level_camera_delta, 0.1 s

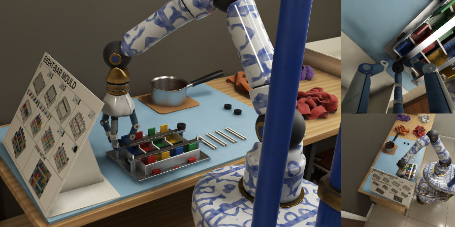R -122 625 1180, 0 100 1, 80 1 -61, 31, tips 0 -23 147, 21 12 147, -20 12 147. Base. Camera 701, 2 41 91, 100 -4 0

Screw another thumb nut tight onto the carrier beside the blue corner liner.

R500500500500501500491t500506500i495497500m505497500 B500500500
